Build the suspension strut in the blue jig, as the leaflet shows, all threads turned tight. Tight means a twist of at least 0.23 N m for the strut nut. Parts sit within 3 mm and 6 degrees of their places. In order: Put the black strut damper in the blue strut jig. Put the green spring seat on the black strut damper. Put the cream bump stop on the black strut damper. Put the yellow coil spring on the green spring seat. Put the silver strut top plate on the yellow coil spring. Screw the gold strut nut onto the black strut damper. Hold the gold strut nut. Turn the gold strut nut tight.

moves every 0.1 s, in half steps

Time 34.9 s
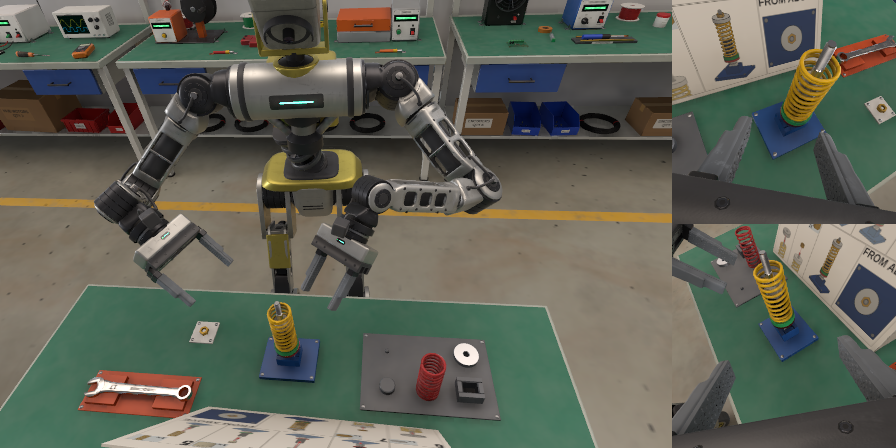C542 R435640366571560463453500411095e369644442 L486648361451567444425500566058e570636422

L599530529500482500500
L601532519500480500503
L601534508502480499500e567464571
L602534496502482499500
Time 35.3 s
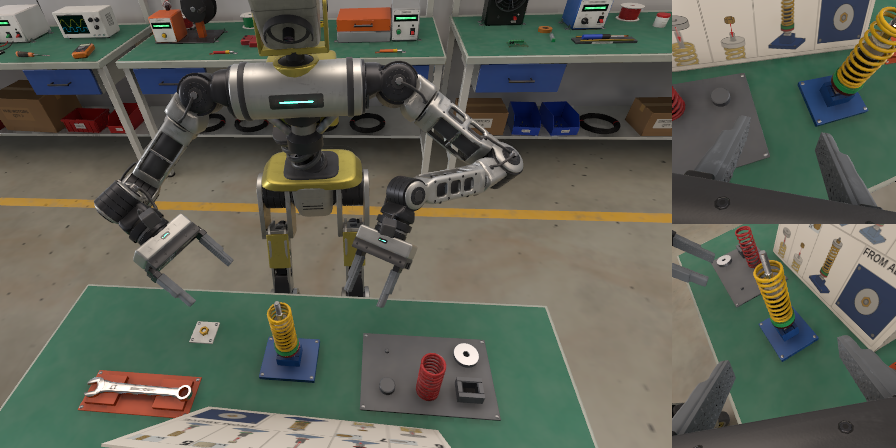C542 R435640366571560463453500411095e369644442 L507655365460567438416500554061e586631438

L603532482500482500500
L601534474500482500500
L599534469501482497500
L598532467501482497500
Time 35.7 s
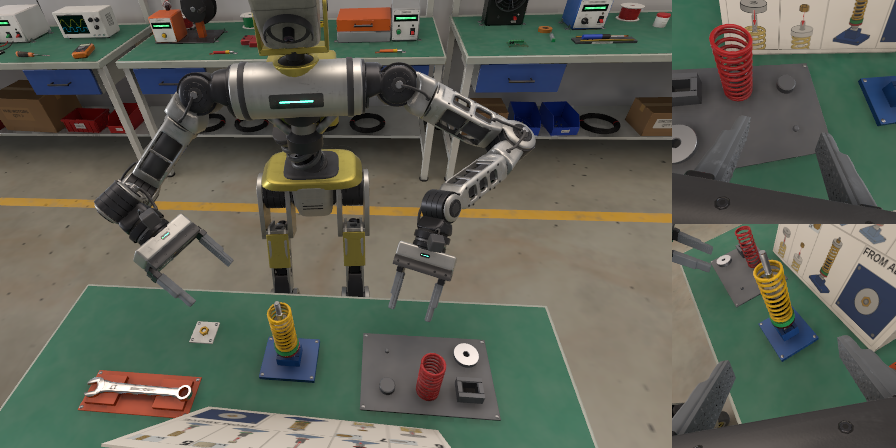C542 R435640366571560463453500411095e369644443 L526662360468568434410500544061e594623448

L600532466502480499500
L600532466500482500500
L593534467500482500500
L583534468500484500500
